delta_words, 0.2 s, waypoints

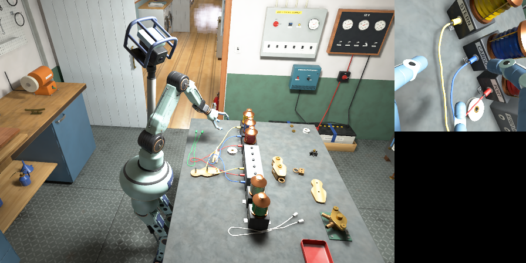R 196 1048 1645, 70 69 16, 46 -27 -85, 86, tips 0 -57 147, 42 24 147, -42 24 147. Base. Camera 1196, 1 57 82, 100 -1 0

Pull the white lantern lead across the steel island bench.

R left 10 up 3 near 22 tipnear 4 ccw 12 close 19t500509500i490494491m510494492 B500500500
